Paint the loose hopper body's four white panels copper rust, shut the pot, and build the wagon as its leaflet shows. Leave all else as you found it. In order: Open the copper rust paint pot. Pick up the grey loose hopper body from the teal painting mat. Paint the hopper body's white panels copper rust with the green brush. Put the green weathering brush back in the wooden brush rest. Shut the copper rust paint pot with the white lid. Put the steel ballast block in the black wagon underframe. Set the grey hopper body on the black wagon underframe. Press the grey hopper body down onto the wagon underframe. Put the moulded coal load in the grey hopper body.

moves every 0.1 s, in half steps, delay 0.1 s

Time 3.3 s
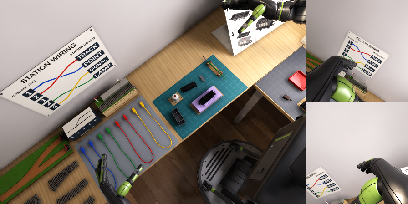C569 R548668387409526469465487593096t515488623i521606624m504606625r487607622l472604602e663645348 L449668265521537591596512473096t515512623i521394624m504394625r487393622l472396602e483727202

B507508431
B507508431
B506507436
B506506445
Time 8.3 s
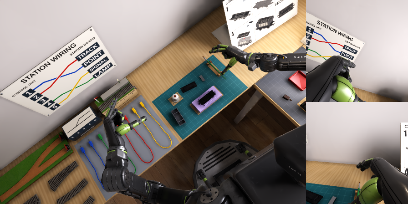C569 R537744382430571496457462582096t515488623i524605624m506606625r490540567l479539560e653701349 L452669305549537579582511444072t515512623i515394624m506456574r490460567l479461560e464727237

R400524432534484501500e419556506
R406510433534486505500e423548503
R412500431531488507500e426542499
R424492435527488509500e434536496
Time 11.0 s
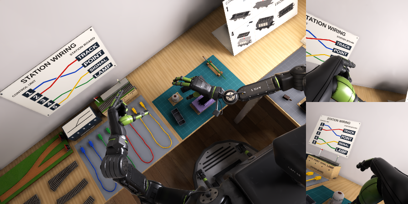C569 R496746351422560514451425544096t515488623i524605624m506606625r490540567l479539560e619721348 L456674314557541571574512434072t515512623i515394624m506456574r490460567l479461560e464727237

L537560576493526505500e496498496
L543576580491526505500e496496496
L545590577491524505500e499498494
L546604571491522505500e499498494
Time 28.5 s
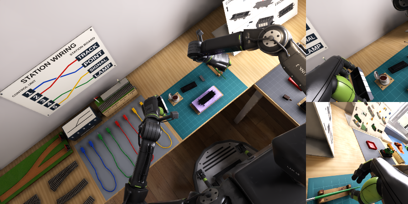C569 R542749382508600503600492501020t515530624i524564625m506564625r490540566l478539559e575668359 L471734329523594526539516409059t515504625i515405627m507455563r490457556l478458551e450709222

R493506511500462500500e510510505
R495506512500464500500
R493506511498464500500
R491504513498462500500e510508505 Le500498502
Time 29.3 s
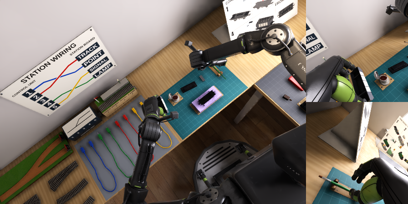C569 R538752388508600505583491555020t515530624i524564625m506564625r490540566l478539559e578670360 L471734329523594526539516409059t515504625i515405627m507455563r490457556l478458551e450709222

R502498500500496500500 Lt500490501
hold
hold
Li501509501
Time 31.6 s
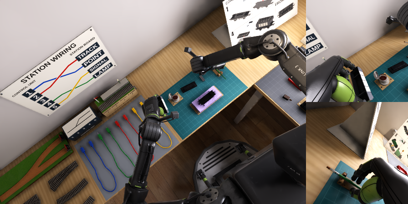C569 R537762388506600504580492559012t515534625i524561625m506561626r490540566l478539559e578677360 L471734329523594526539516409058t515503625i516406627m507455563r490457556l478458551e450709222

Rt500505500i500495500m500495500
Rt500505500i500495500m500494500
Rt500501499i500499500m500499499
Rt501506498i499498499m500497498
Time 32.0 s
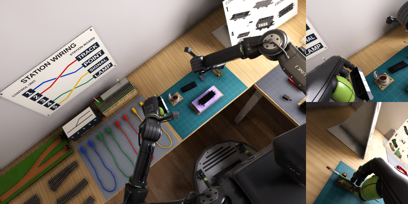C569 R537762388506600504580492559004t515537625i524556626m506556626r490540566l478539559e578677360 L471734329523594526539516409058t516503625i514406626m507455563r490457556l478458551e450709222

Rt501511496i499496498m500496497r500500497l501501498
Rt501513496i499495498m500494498
R502492500t501512496m499494497r500500497l501501497
R502480500m499494497r500500497
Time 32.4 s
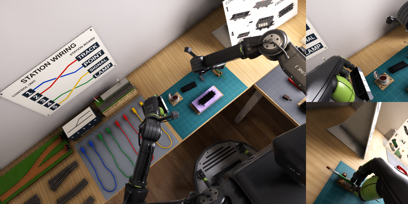C569 R537762388506600504580492559002t515539624i524556625m507555625r490540564l479540558e578677360 L471734329523594526539516409058t516503625i514406626m507455563r490457556l478458551e450709222

R500466498498502502500r500500497l500500498
R499454494494506503500r500500497l500500498
R493454489485512507500
R487472485479518510500i498495498r500501497l500501498
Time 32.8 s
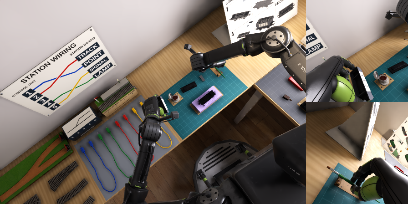C569 R537755387505600502582494558002t515539624i524556625m506555625r490540560l479540555e579673361 L471734329523594526539516409058t516503625i514406626m507455563r490457556l478458551e450709222

R482486482475522514500
R480490480473522513500 Lt499491502i501509502
R478490478473522513500m500495498r499501498l500501498
R476490474473522513500 Lt499490501i501511501
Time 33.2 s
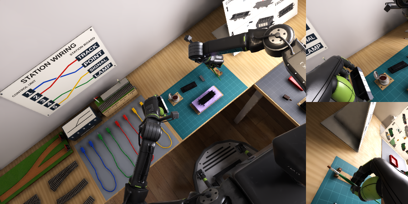C569 R532751383496599484589511544002t515539624i523556625m506555625r490541558l478541553e580673361 L471734329523594526539516409058t515504625i515406627m507455563r490457556l478458551e450709222

R475490471472524515500
R473488471472524515500r500502499
R473488471473524513500
R471488469473522513500
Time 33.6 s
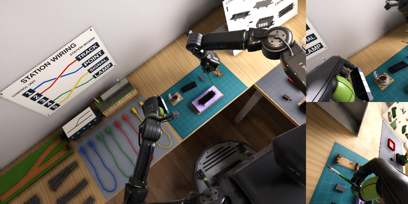C569 R526749377481592466593528524002t515539624i523556625m506555625r490542556l478542551e579675360 L471734329523594526539516409058t514504624i515407627m507455563r490457556l478458551e450709222

R471488467475522514500
R471488465475524514500
R469488465473524513500
R469488465472522515500
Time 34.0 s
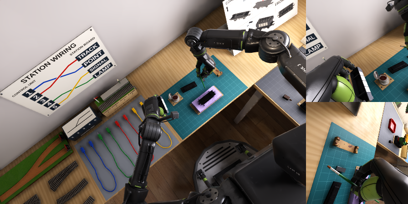C569 R517746368463580452591540497002t515539624i523556625m506555625r490543556l478542551e577679359 L471734329523594526539516409058t514504624i515407627m507455563r490457556l478458551e450709222

R469490465472522515500
R469488465473524513500
R469488463473524513500 Lt501489501i500509501
R469488465474524516500
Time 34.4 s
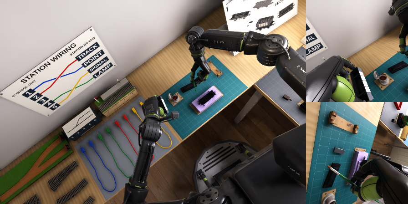C569 R510743361449566445586546476002t515539624i523556625m506555625r490543556l478542551e578683359 L471734329523594526539516409058t514504624i515407627m507455563r490457556l478458551e450709222

R471490465472524515500
R471490465472522515500
R471490465473522513500
R473490465473524513500
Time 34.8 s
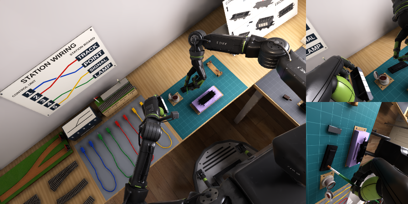C569 R502741354433549444574547452002t515539624i523556625m506555625r490543556l478542551e581688359 L471734329523594526539516409057t515503624i515407627m507455563r490457556l478458551e450709222

R473490467472524515500
R477492470474522516500
R477492470474522516500
R479492472473524513500
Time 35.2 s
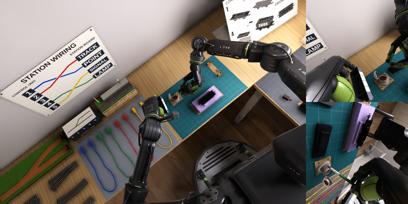C569 R495738347420530449559542431002t515539624i523556625m506555625r490543556l478542551e585696358 L471734329523594526539516409057t515503624i515407627m507455563r490457556l478458551e450709222

R481494472473524513500
R481494472472524515500t500511496i500495498
R486494481479518512500
R495496491
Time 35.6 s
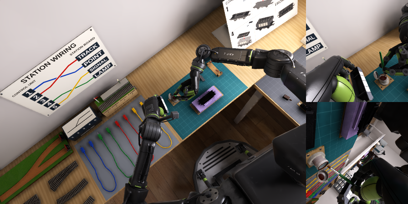C569 R489736341409512460542531415002t515539624i523556625m506555626r490543556l478542551e591705356 L471734329523594526539516409057t515503624i515407627m507455563r490457556l478458551e450709222

R500496498498502502500
R502498498
hold
R504498498
R504500498
R504510502
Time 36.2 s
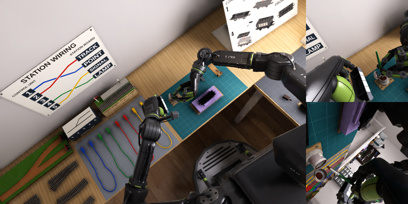C569 R488736340407508463538528412002t515539624i524556625m506555626r490543556l478542551e592707355 L471734329523594526539516409057t515503624i515407627m507455563r490457556l478458551e450709222

R503518506502500502500
R503522508
R503522508
R503522510
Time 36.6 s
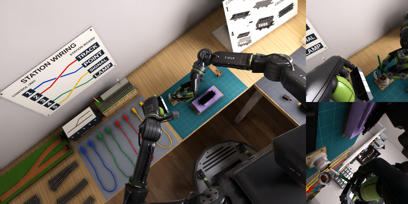C569 R488739341407508463537529412002t515539624i524556625m506555626r490543556l478542551e591708354 L471734329523594526539516409057t515503624i515407627m507455563r490457556l478458551e450709222

R503520508502500502500
R504512504
hold
hold
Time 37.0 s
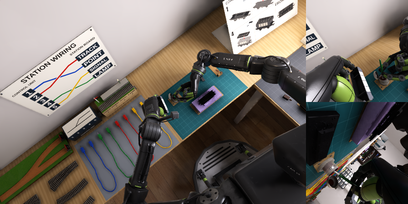C569 R489744343407507463537530412002t515539624i524556625m506555626r490543556l478542551e589709352 L471734329523594526539516409057t515503624i515407627m507455563r490457556l478458551e450709222

hold
hold
hold
hold
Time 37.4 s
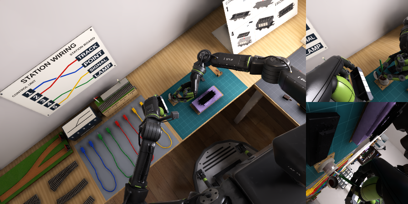C569 R489744343407507463537530412002t515539624i524556625m506555626r490543556l478542551e589709352 L471734329523594526539516409057t515503624i515407627m507455563r490457556l478458551e450709222

R502494498
R503480494
R503464488
R503454486e516482518
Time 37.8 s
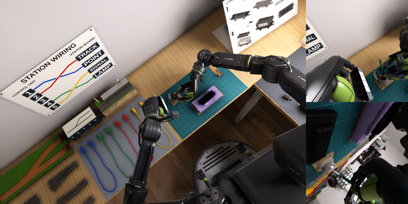C569 R489742343407507463537530412002t515539624i524556625m506555626r490543556l478542551e589709353 L471734329523594526539516409057t515503624i515407627m507455563r490457556l478458551e450709222

R507454487502498502500
R521466492507498513500t501511496m499494497
R534476497514498523500
R548480503517496530500
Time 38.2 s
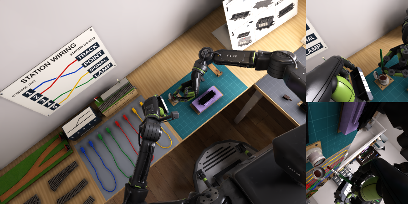C569 R490734340407505463537533413002t515539624i524556625m506555626r490543556l478542551e595706356 L471734329523594526539516409057t515503624i515407627m507455563r490457556l478458551e450709222

R556482505519496532500
R562480506519496534500
R566478504519496534500 L506498503500502498500
R568478504519496532500 L529498513509504491500
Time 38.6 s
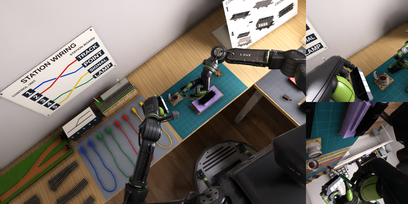C569 R502729341409489460528552420002t515539624i524556625m506555625r490543556l478542551e609708357 L471734329523594526539516409057t515503624i515407627m507455563r490457556l478458551e450709222

R568478506521496532500 L554500527518506484500
R568476506521496532500 L569502537520508480500
R568476506519494532500 L575502539520508480500
R564478506519494534500 L578502542518508482500
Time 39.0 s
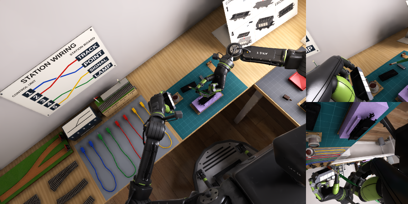C569 R516724342415474455516569430002t515539624i524556625m506555625r490543556l478542551e624709356 L481735335534588534537521410057t515503624i515407627m507455563r490457556l478458551e454715224

R560480506519496534500 L576500541518508482500
R554482505519496532500 L577502539518508482500
R544486504519496530500 L575502539520506482500
R517498510514498523500 L571502537520506480500
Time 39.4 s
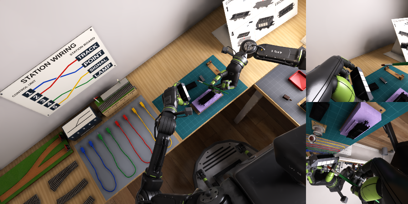C569 R530720344424461448499581441002t515539624i524556625m506555625r490543556l478542551e636709352 L498735345548577543535528411057t515503624i515407627m507455563r490457556l478458551e462725231

R495510516507498515500 L563502532520508480500t501490501
R489510511503498506500 L536500520513506487500
R494502503
hold
